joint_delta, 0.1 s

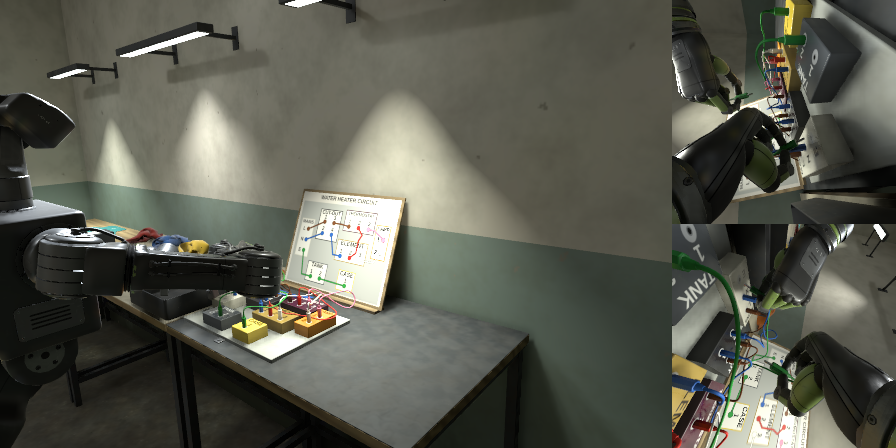R joints 77 26 -93 100 3 -44 14, 609 16 164, 89 -12 -43, 18 98 11, 0, tips 18 35 106, 19 56 108, 7 45 63, -10 43 56, -22 41 51. L joints 43 46 -55 102 45 -29 -43, 589 149 82, 79 5 -61, -16 98 -12, 0, tips 18 -35 106, 19 -56 108, 7 -45 63, -10 -43 56, -22 -41 51. Torso joints 398. Base. Camera -188 -1033 564, 72 66 -21, 67 -74 -4

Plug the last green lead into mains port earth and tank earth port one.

R500500500500500500500499t501509496i502491494m500500500r500500500l501499501 L493506500503498507500499t500491496i502511493m500501501r500500500l500500500 B500500500
